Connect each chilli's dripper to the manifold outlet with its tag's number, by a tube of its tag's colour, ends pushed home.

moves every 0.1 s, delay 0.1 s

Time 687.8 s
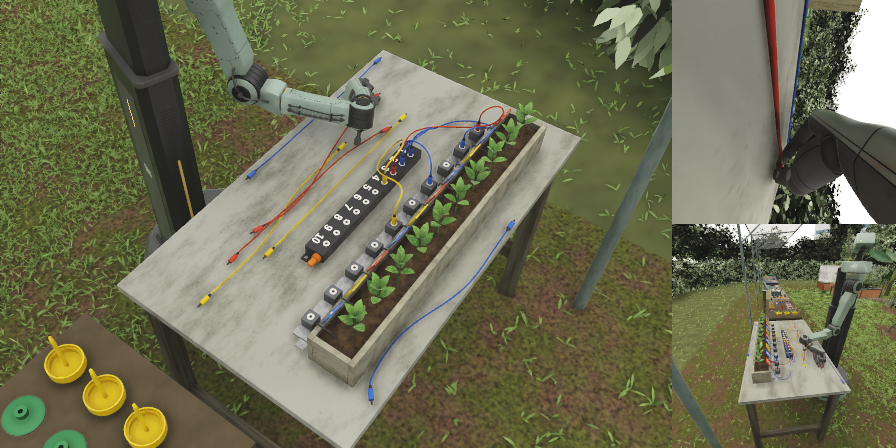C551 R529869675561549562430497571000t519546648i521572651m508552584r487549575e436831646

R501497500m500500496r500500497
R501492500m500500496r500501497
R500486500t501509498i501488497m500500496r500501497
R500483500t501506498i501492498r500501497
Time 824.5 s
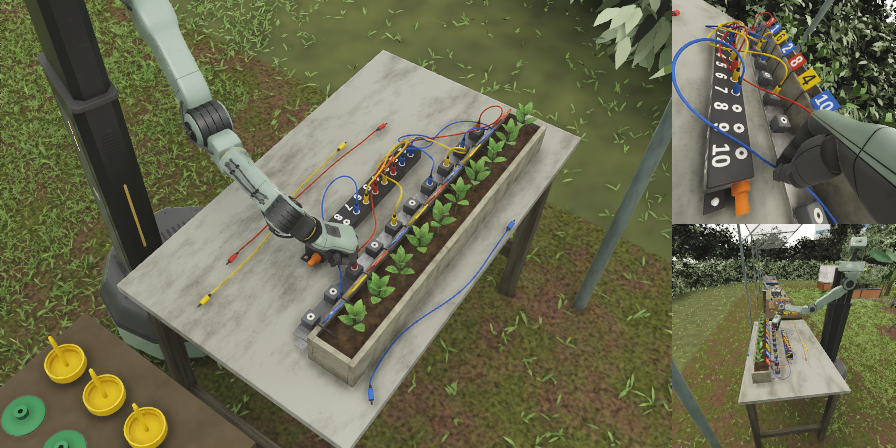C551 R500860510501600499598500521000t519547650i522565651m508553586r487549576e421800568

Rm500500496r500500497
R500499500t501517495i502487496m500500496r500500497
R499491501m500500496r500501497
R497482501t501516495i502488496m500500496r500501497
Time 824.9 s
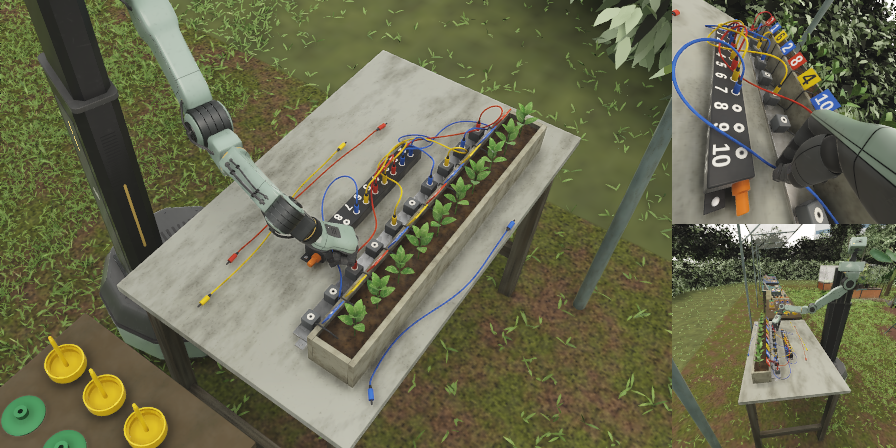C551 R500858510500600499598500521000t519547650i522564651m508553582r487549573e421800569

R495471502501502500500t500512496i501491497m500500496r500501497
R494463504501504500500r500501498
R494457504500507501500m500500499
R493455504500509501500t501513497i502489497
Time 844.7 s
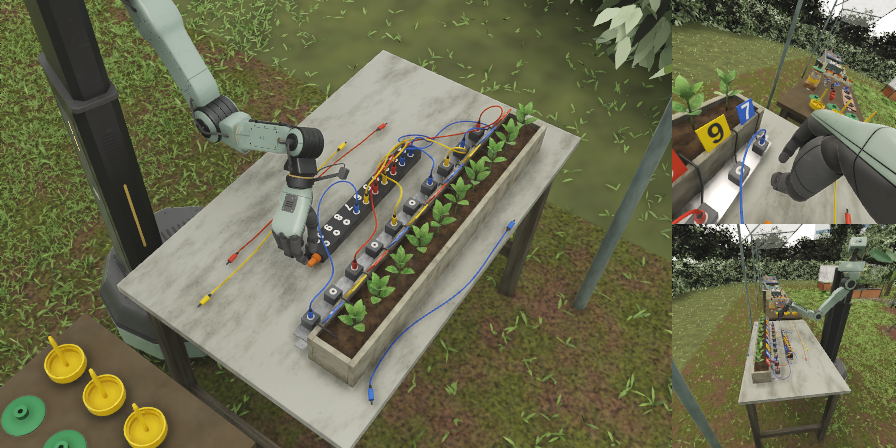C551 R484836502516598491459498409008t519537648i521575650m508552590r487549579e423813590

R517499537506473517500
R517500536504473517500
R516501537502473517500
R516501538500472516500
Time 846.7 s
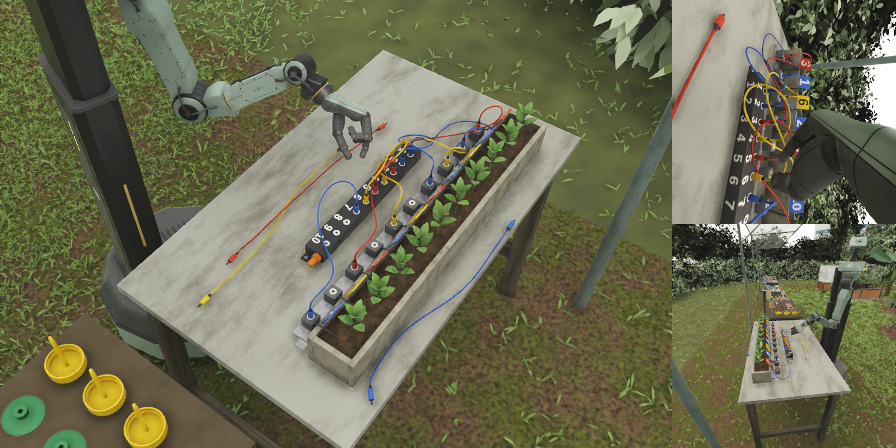C551 R514838590525565428595499532008t519537648i521575650m508552590r487549579e396833629

R508503535494469496500
R508503534496470496500
R508503531497471497500
R508503529497471497500
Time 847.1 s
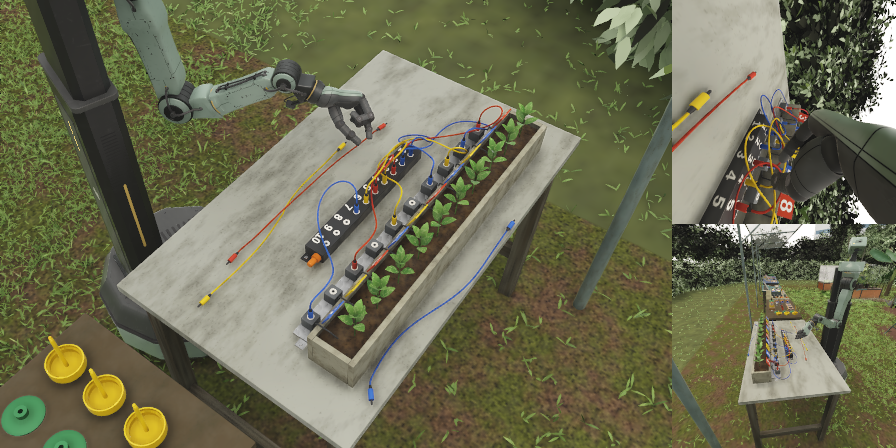C551 R519839605558557442571499571008t519537648i521575650m508552590r487549579e388834629

R508502528498472496500
R508502527499473496500
R509502527500473497500
R511502528500471497500
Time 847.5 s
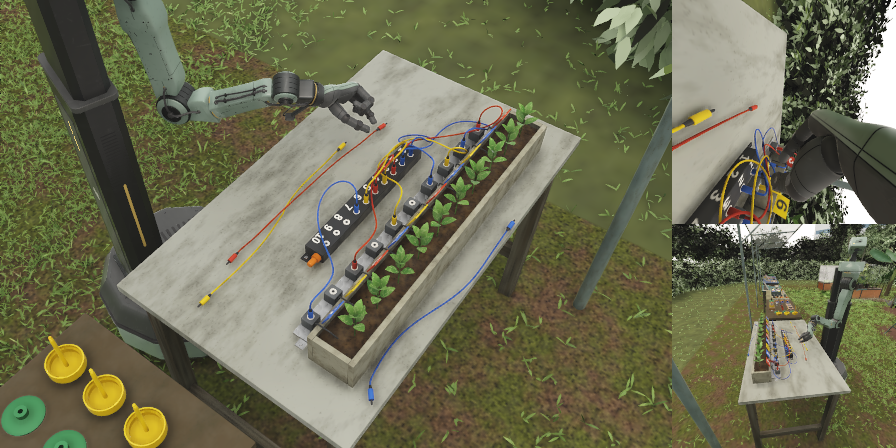C551 R523840618578552466541499591008t519537648i521575650m508552590r487549579e389834628

R512503529500468498500
R513504530501467498500
R513506529502468499500
R512512524501470499500
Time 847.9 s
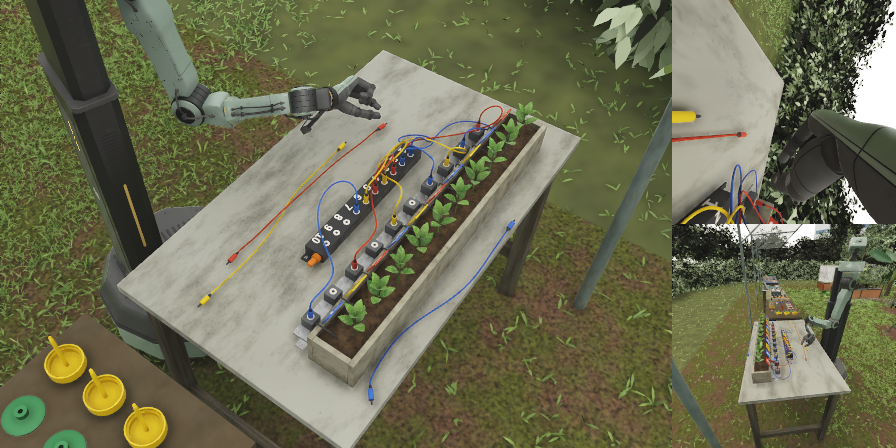C551 R528842633587549506494498600008t519537648i521575650m508552590r487549579e403831623

R511517519501472500500
R507514513501479501500
R503506505501490501500
hold
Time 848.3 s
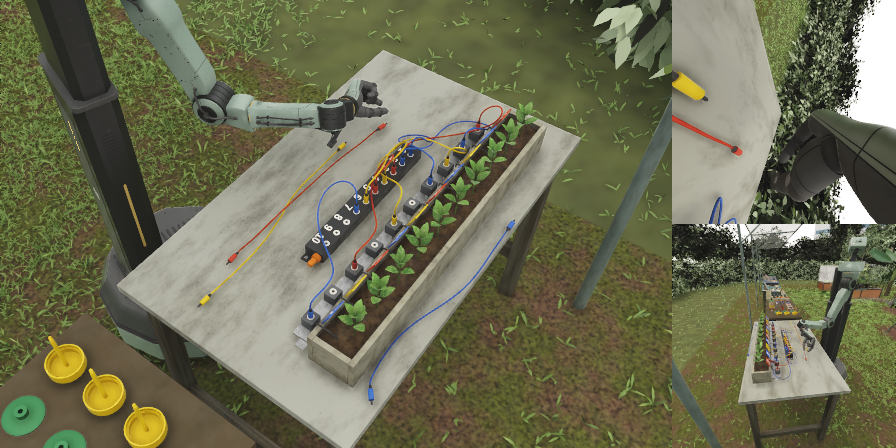C551 R531847640581548532464497593008t519537648i521575650m508552590r487549579e416826619

hold
R500499500
hold
hold
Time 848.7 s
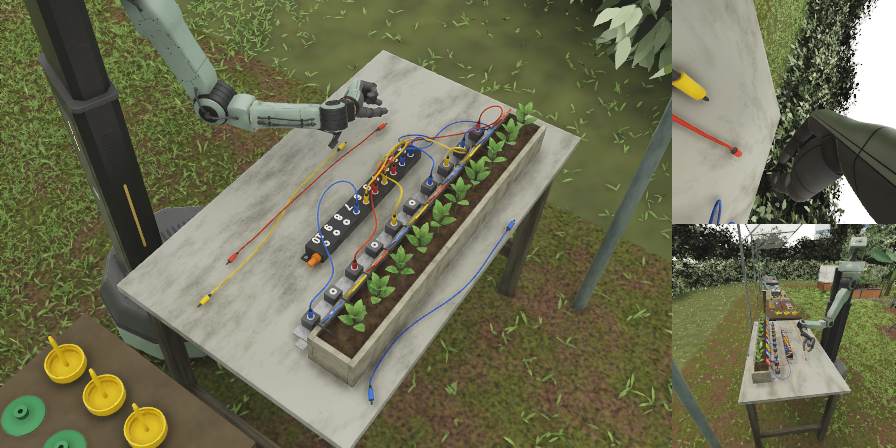C551 R531847640581549532465497593008t519537648i521575650m508552590r487549579e417826619

R501500500
hold
hold
hold
R502512501500493500500
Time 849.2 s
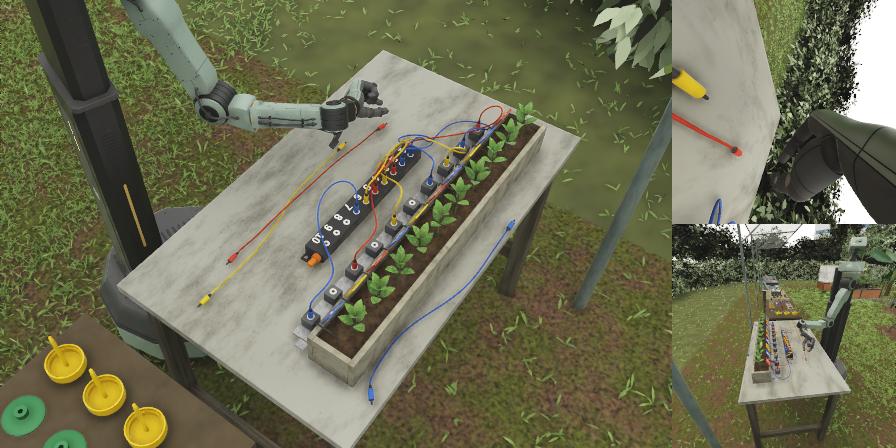C551 R532847640581549532465497593008t519537648i521575650m508552590r487549579e417826619

R503524502500486500500
R503527502500486500500
R502525501500492500500
R499520500500497500500
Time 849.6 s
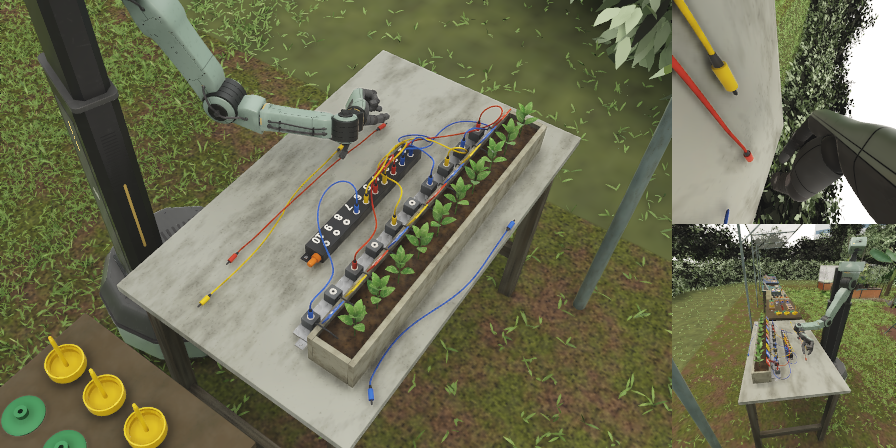C551 R533857642575548546449497586008t519537648i521575650m508552590r487549579e426820616

R498510500
hold
hold
hold
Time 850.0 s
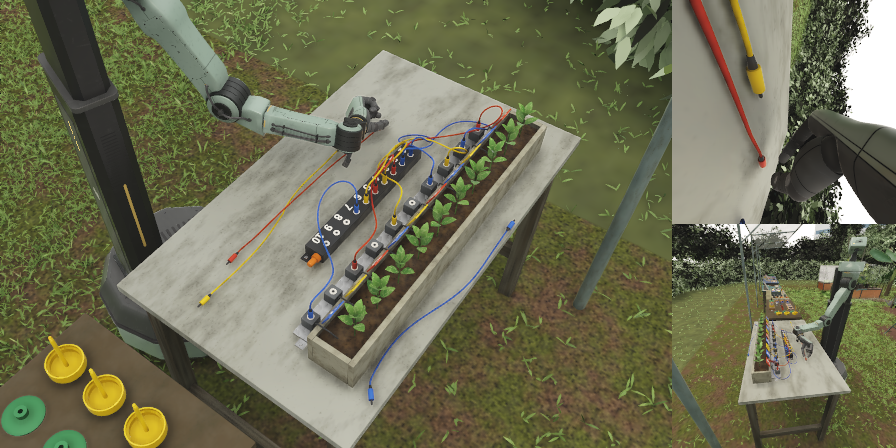C551 R532861642574548547448497585008t519537648i521575650m508552590r487549579e427820615

hold
R500499500
Re499507500
Re499513501
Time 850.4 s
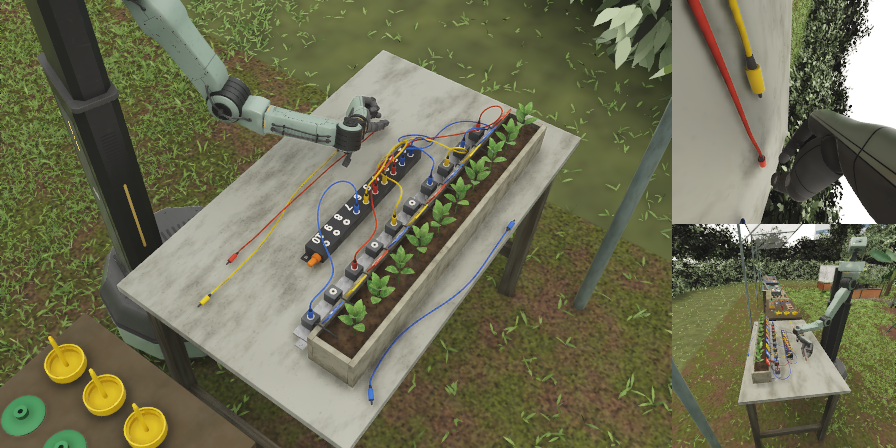C551 R532861642574548546448497586008t519537648i521575650m508552590r487549579e426821615

Re499516501
Re499516500
R500499501e499518500
Re500519500
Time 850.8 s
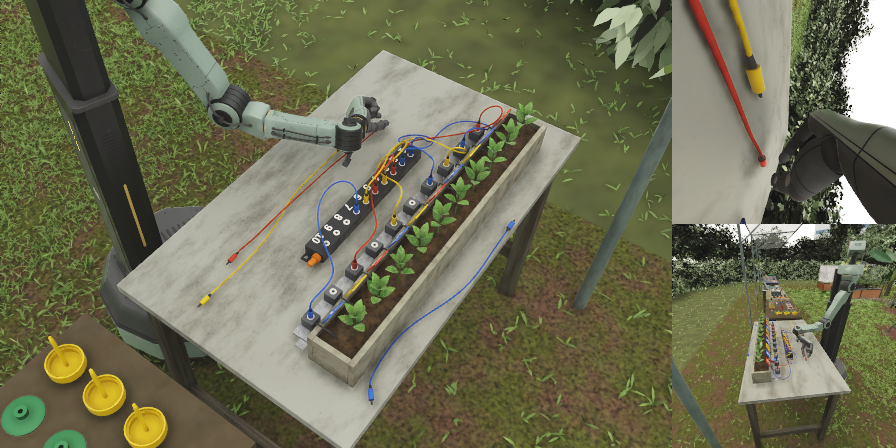C551 R532861642574548546448497586008t519537648i521575650m508552590r487549579e426829616

Re500519500
Re501519500
R500500500e501518499
Re501516499
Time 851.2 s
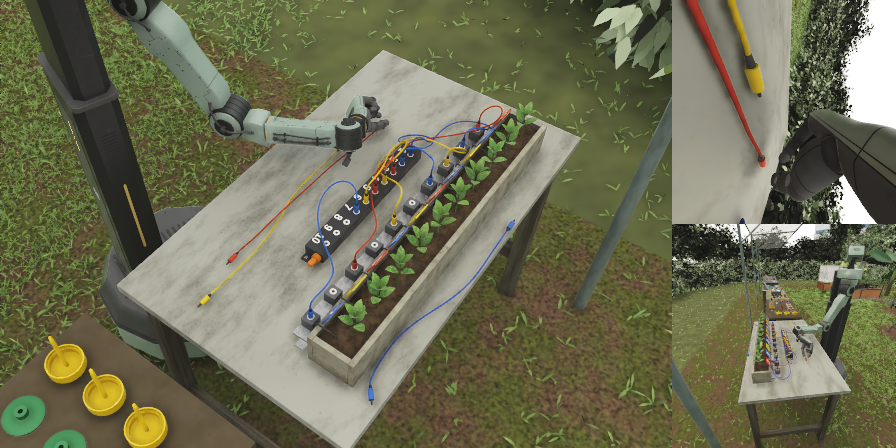C551 R532861642574548546448497586008t519537648i521575650m508552590r487549579e426837616

Re501513499
Re501511499
R500501500
Re500504500
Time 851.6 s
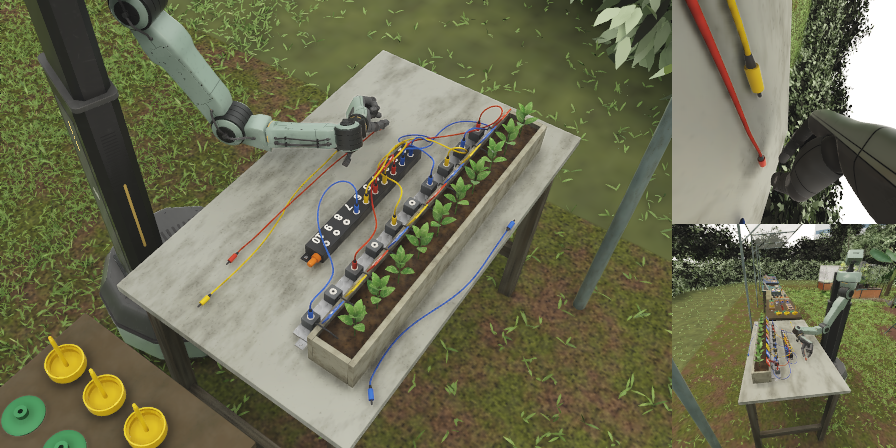C551 R532861642574548546448497586008t519537648i521575650m508552590r487549579e427842615

hold
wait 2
R500500500
hold
R500496499500496500500i500499500
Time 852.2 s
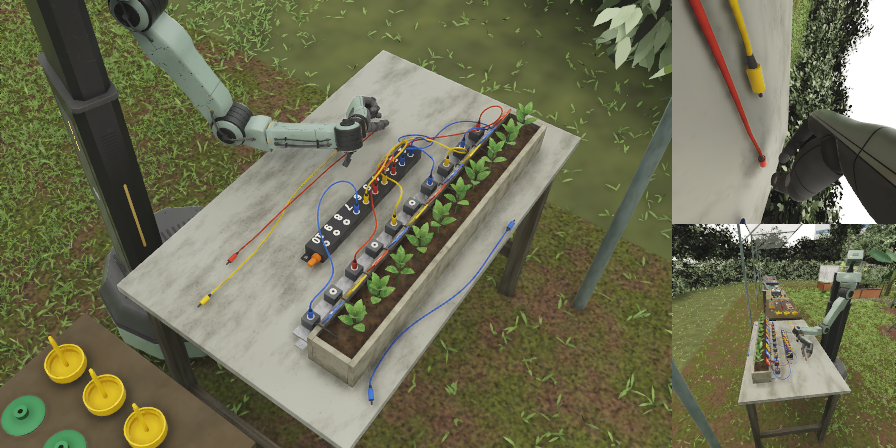C551 R532861642574548546448497586008t519537648i521575650m508552590r487549579e427842615

R500488498500487500500
R501489497500483500500
R501504498500488501500
R500513499500494501500
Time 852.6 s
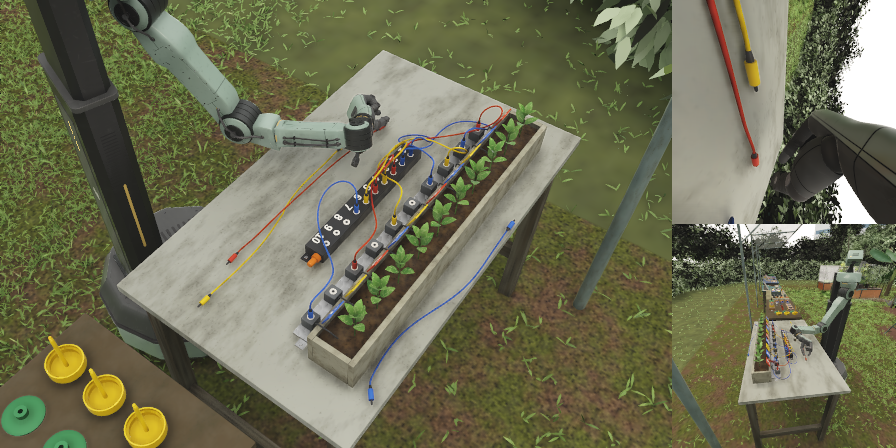C551 R532858641565548559434497575007t519537648i521575650m508552590r487549579e437835612

R499508501
R500501500
hold
hold
